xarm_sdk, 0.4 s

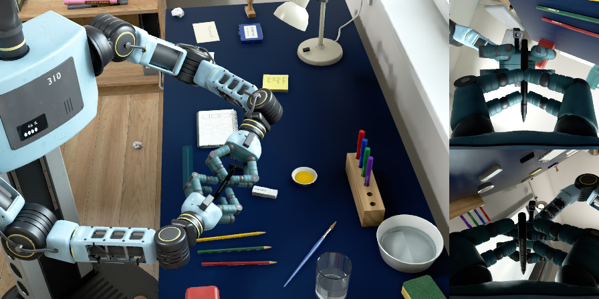R 435 206 126, -26 96 -12, -89 -19 42, 22, tips 19 -19 109, 19 19 109, -19 19 109, -19 -19 109. L 451 195 149, 21 -92 -34, 83 35 -43, 0, tips 19 6 108, 19 -7 108, -19 -10 110, -19 10 109. Camera 1162 -536 1150, -52 54 -66, 74 67 -4
right.set_servo_cartesian([435.4, 206.4, 126.1, 106.3, 64.4, -150.0])
right.set_gripper_position(165)
right.move_thumb(18.6, -19.1, 109.2)
right.move_index(18.6, 18.8, 109.1)
right.move_middle(-18.6, 18.8, 109.1)
right.move_ring(-18.6, -18.8, 109.1)
left.set_servo_cartesian([450.9, 195.4, 149.1, -127.9, 56.8, 159.9])
left.set_gripper_position(0)
left.move_thumb(18.6, 5.8, 108.3)
left.move_index(18.6, -7.4, 108.3)
left.move_middle(-18.6, -10.2, 109.5)
left.move_ring(-18.6, 10.3, 109.5)

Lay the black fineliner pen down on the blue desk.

right.set_servo_cartesian([436.5, 207.4, 126.3, 106.4, 64.3, -149.5])
right.set_gripper_position(74)
right.move_thumb(18.6, -12.0, 109.2)
right.move_index(18.6, 12.1, 109.1)
right.move_middle(-18.6, 12.1, 109.1)
right.move_ring(-18.6, -12.1, 109.1)
left.set_servo_cartesian([451.0, 195.4, 149.0, -127.9, 56.8, 159.9])
left.move_thumb(18.6, 4.5, 107.7)
left.move_index(18.6, -5.3, 107.2)
left.move_middle(-18.6, -6.3, 107.1)
left.move_ring(-18.6, 6.5, 107.1)
